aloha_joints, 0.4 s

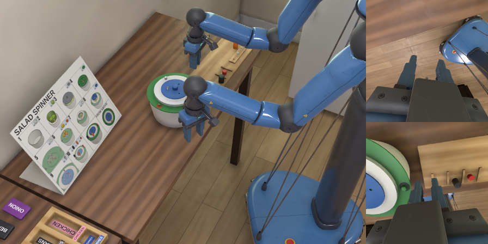R joints 9 13 98 0 -111 23, 503 -284 148, 0 1 -100, -53 -85 -1, 20. L joints -12 21 92 0 -113 -47, 541 117 177, 0 0 -100, -86 -51 0, 41. Torso joints 832. Base. Camera 651 1219 1458, -5 -67 -74, -100 6 0
[-0.211, 0.364, 1.610, 0.000, -1.970, -0.827, 0.44, 0.164, 0.230, 1.709, 0.007, -1.940, 0.396, 0.21, 0.832, 0.000, 0.000, 0.000]

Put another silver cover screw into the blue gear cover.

[-0.211, 0.364, 1.609, -0.001, -1.969, -0.827, 0.44, 0.422, 0.060, 1.836, 0.002, -1.902, 0.560, 0.21, 0.832, 0.000, 0.000, 0.000]
